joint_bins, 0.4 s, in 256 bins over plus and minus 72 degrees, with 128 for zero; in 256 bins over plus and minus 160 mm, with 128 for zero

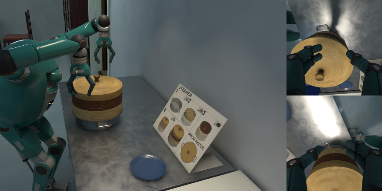R joints 133 93 -88 119 -64 94 54, 403 -282 295, 0 0 -100, -100 1 0, 53, tips 0 -35 146, 12 34 147, -12 35 147. L joints 129 64 -72 106 -63 100 89, 426 120 335, 0 0 -100, 97 26 0, 53, tips 0 36 145, 12 -34 146, -12 -35 146. Torso joints 418. Base. Camera 730 -1276 764, -3 91 -42, 100 6 6

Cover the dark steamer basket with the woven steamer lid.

done
